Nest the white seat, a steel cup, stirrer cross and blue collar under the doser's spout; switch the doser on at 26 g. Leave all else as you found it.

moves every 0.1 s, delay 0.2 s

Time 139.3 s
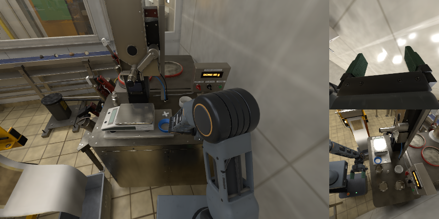C544 R565619339599506489512469594094e530548296

hold
B505500495
B518500484
B533499472
R501501503 B540499465
B536499468
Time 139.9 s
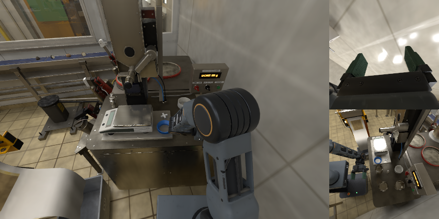C544 R565619339599506489512469594094e530548297

B523499480
hold
R499499498
hold
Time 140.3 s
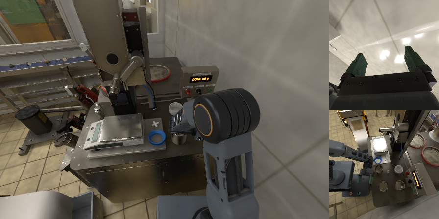C544 R565619339599506489512470594094e530548296

hold
hold
hold
R497503507505502504497
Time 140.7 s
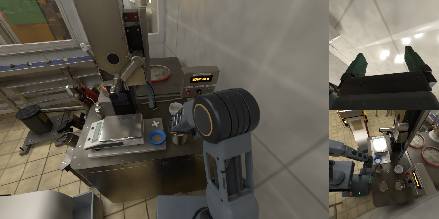C544 R565619339599506489512469594094e530548296

R493506516510505509492
R488509525515508514500
R485511530518510517487
R484513533521510518500
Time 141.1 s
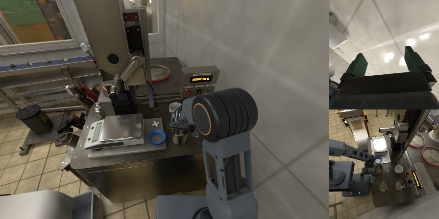C544 R562621345597519484523459589093e529549298

R484513534521510518493
R484513535521510519500
R483513536522511519495
R482512536522511519500
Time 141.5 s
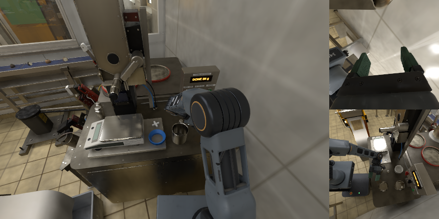C544 R555627359585548480547444568077e530552303

R482512536521510519494
R483512537521510519500
R482511537522510519495
R482511537522510519500
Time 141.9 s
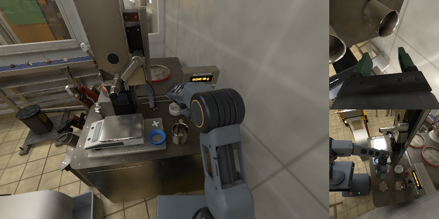C544 R548632375566574488572443541066e531555307

R482510537522511519495
R482510538522511519500
R482510538521510519495
R482510538522510520500
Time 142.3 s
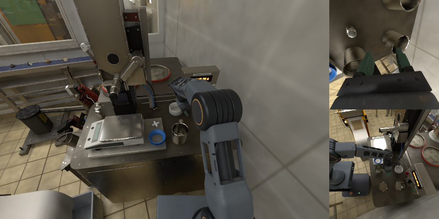C544 R541637391543590505589456511056e532558311

R483509538522510519496
R484507537521511519500
R484507535520510518500
R488506528516508514500
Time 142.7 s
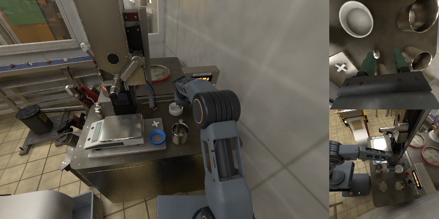C544 R534641407521593529598482487046e533561314

R491504519511505509500
R495502509506502505500
R498501503502500502497
hold
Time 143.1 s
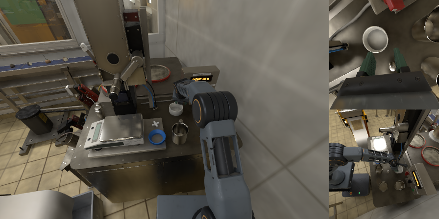C544 R530642415510589544597500477046e534563316

R501500499500500500500
hold
hold
hold
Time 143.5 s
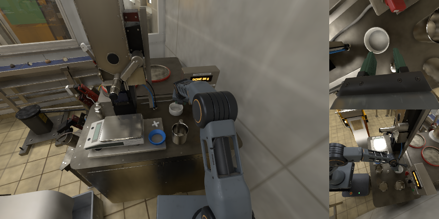C544 R530642415510589544597500477043e534563316

R503510504
R506520507
R508528510
R508529511
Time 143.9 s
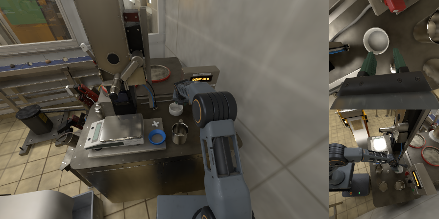C544 R531646417510589544597500478043e534566318

R508530511
R508529511501500500494
R506527511
R504523510500500500489
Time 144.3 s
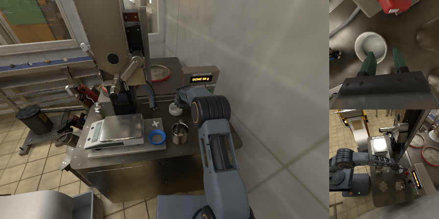C544 R534659421510589544597500478043e535574324

R503519509
R502516508
R501509505
hold
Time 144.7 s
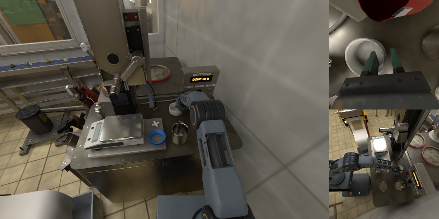C544 R536668425510589544597500478032e536582329

hold
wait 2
R500500500500500500468
hold
hold
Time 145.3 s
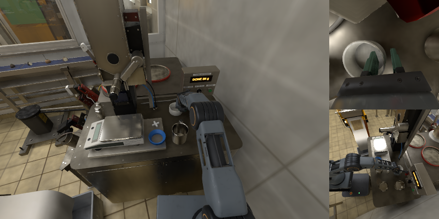C544 R536668426510589544597500478032e536583329

hold
hold
hold
hold
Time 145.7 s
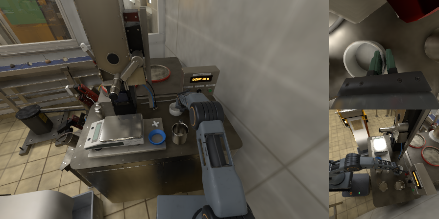C544 R536668426510589544597500478011e536583329

hold
R499494496
R498482489
R494470483
R490464479500498500500
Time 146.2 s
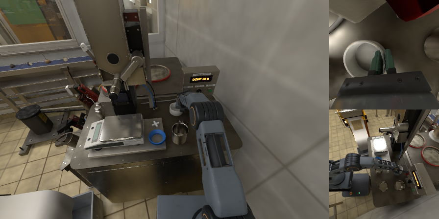C544 R536667424510589544597500478011e536579327

R481464477500494500500
R468467476500489500500
R457471476500486500500
R452474477500484500500
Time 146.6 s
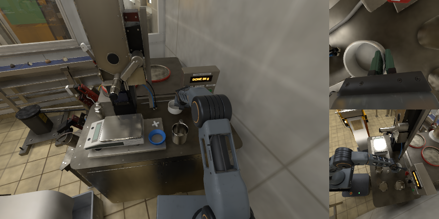C544 R529652416507589545599500483011e533565318

R450475478499482500500
R449475478499482500500
R450476478500482500500
R450476477500482501500
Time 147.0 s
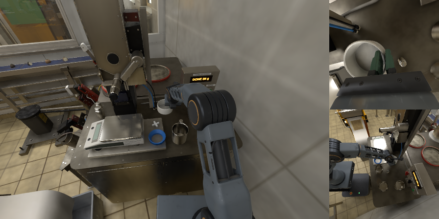C544 R509641407497589545600500507011e528558309

R449478476500482501500
R448480476500482500500
R448487477500481500500
R447497476500481500500
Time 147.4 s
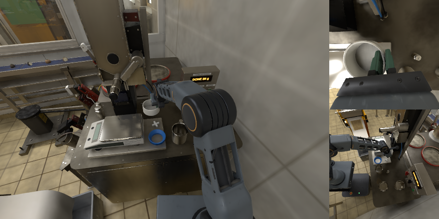C544 R488632397486589543595500532011e523553302

R447509476500481501500
R449517476500482501500
R456519479500484500500
R467515485500488500500
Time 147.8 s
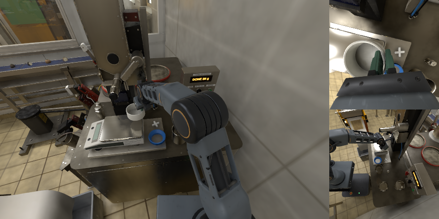C544 R466632388475589538583500556011e516555301

R480510491500493501500
R492504496500497501500
hold
hold
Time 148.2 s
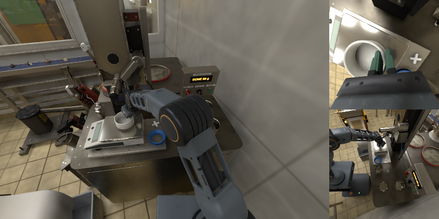C544 R454638382469589534573500568011e512557301

R500500500
hold
R498501502
R496504505
R493506508
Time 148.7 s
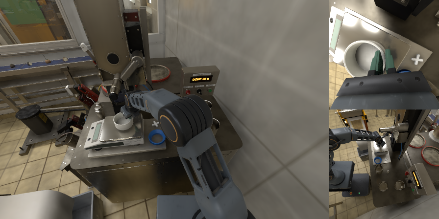C544 R453638382469589534573500568011e512558302

R492507508
R494506506
R497506503
R499504502
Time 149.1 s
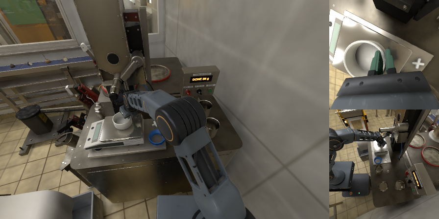C544 R451641385469589533573500568011e509561304

R500502501500500501500
hold
hold
hold
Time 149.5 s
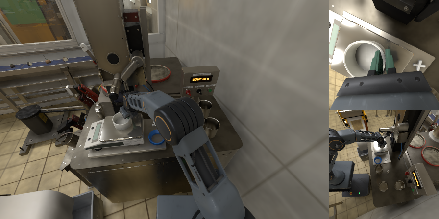C544 R450642386468589533573500568011e509562305

R500500499500500500519
hold
hold
hold
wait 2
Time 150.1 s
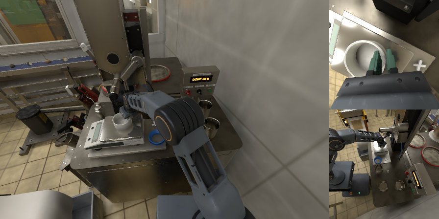C544 R450642386468589533573500568025e509562305

hold
hold
R505488496
R509476491
R513468488
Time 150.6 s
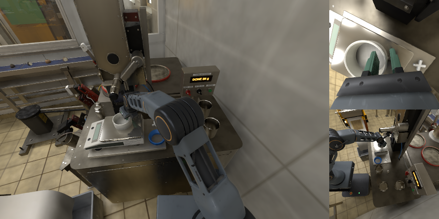C544 R451641385468589533573500568030e510561304

R517469488500500500503
R532478488500500502500
R547489489500501503505
R558496490500502504500
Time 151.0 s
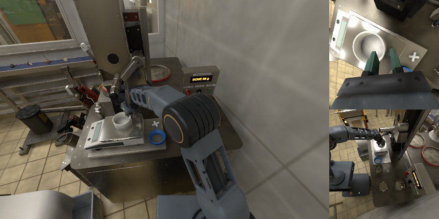C544 R459629380467588534573501568032e517552296

R561499490500503505503
R562502490501503504500
R563505490501503503500
R562510491502505502500
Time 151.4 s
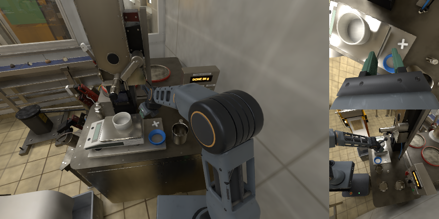C544 R484628375463586536575506565038e530544288

R563513491503506501505
R562516491503507500500
R562519492504508499500
R560521492504509499500
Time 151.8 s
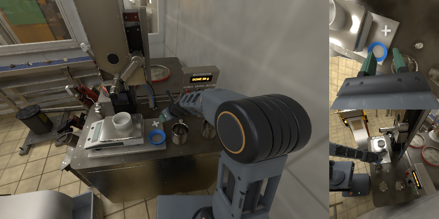C544 R510633370464583542580505560043e538541282

R556520493504508498503
R545516494503507498500
R532512496502505499500
R516507498
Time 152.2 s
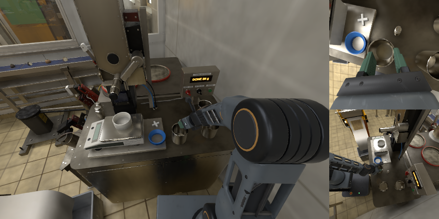C544 R533640366470581550586501550046e543540281

R505503500500501499500
hold
hold
hold
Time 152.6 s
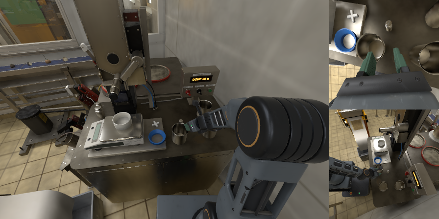C544 R537642366472581551587500548046e544541282

hold
R496510504
R492521509500500500494
R491525512
R491523512500500500488
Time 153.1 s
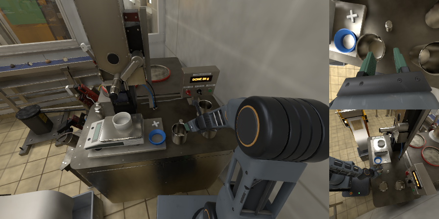C544 R536645367472581551587500548046e544542286

R493519511
R494516510
R497509506
R499503502
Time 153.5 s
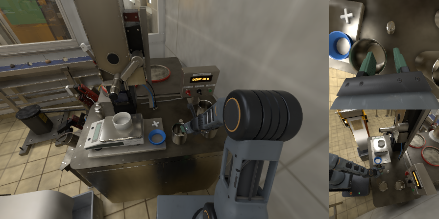C544 R532654372472581551587500548045e543547296

hold
hold
hold
hold
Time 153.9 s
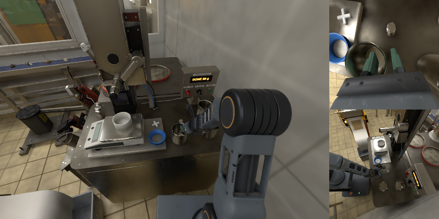C544 R532656373472581551587500548034e543547297

R500500500500500500466
hold
hold
hold
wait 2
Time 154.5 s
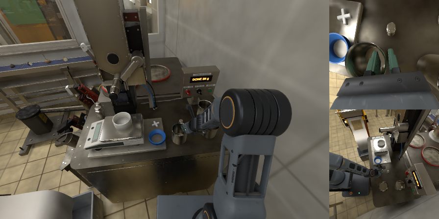C544 R532656373472581551587500548016e543547297

hold
hold
R500493500
R500479500
R498466498
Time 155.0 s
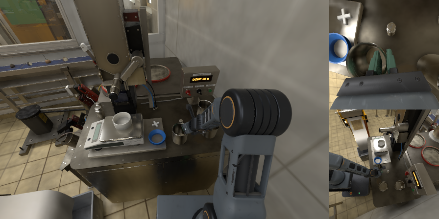C544 R532656373471581551587501548015e543547296

R496458496
R490455490499501500500
R482456481498502499500
R475459473497503499500
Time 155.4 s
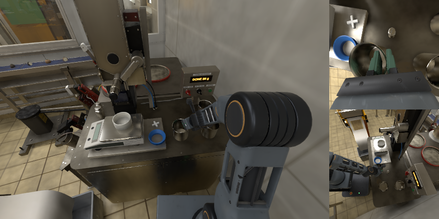C544 R531641372472581551588500548015e542541283

R470461469496503499500
R469463468496503499500
R468463468496503499500
R467464469496503499500
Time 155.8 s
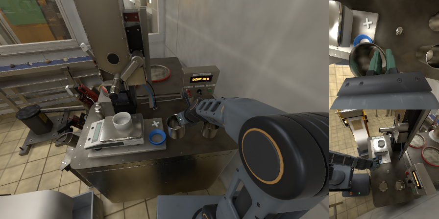C544 R520625361476584549590500545015e541537263

R465465470497504499500
R460470475498504500500
R452475483500504502500
R447485494503505504500
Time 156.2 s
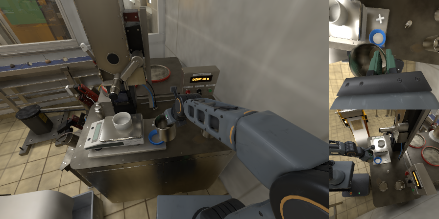C544 R506610349481586547592499539014e545537251

R444495504506505506500
R445505514508505507500
R447511521510505508500
R448515524510505508500
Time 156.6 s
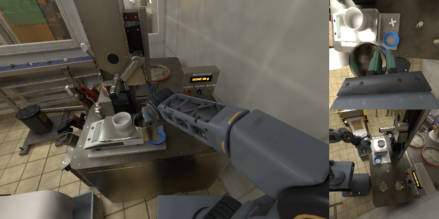C544 R484605348480582554595502532014e541537259

R449516524510504509500
R455514521509503508500
R466511516507502506500
R479507510505502504500
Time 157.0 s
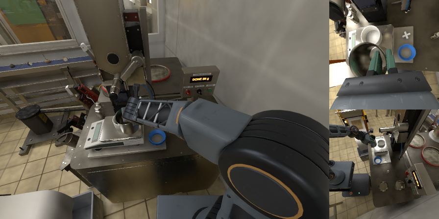C544 R464611359476570567596508526015e528539272

R491503504
hold
hold
hold
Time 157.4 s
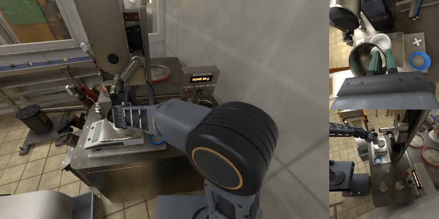C544 R456613362475565572596510525015e523541275

R497501509
R495502519
R493503525
R493503525499500501500
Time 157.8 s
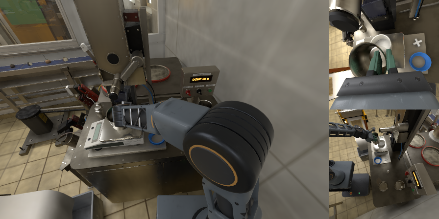C544 R455614366475565571596510524015e521542278

R494503524
R494505523498499500500
R495510516495499499500
R497516510492500499500
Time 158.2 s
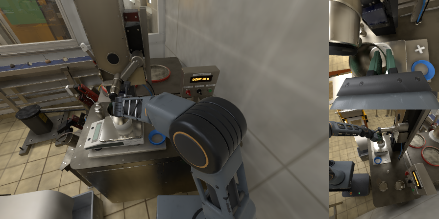C544 R452616376475567570596511525015e517546285

R499518506491500498500
R499517506491500498500
R499516505492500498500
R499514504493500499500
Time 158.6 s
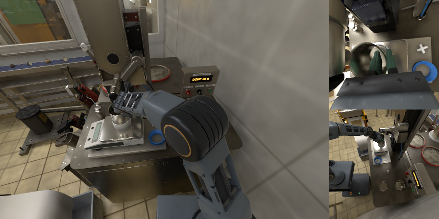C544 R452623380477576561597511523015e513550291

R499510503495500499500
R499506503497500500500
R500504501498500500500
R500500500
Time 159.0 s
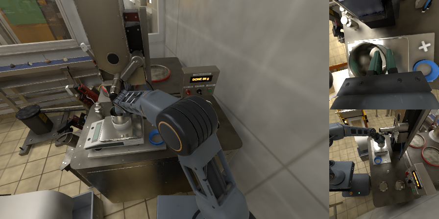C544 R451628382478581555597511522015e511553294

hold
hold
R500500500500500500517
hold
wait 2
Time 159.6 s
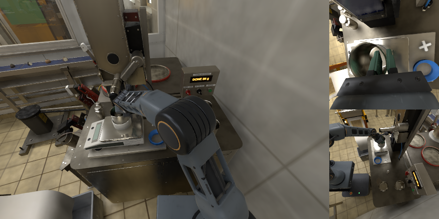C544 R451629382478581554597511522015e511553295

hold
hold
hold
hold
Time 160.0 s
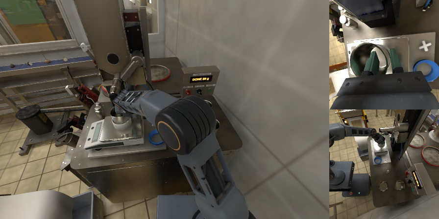C544 R451628382478581554597511522032e511553295

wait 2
R503489493
R507478485
R511470480500499500500
R515475481498498498500
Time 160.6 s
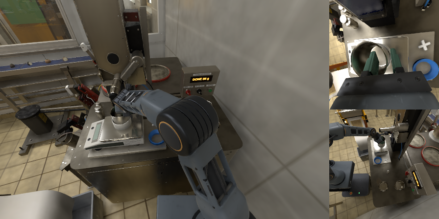C544 R452624379478581554597511522032e513550291

R529492490495494494500
R544512500491490490500
R552528510489488489500
R550536517489488490500
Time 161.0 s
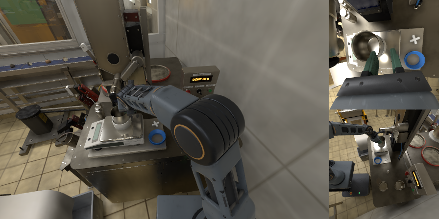C544 R464620374480586547595506529032e520546287

R539543523491490492500
R528547529494492494500
R519549533496494496500
R514548533497495498500
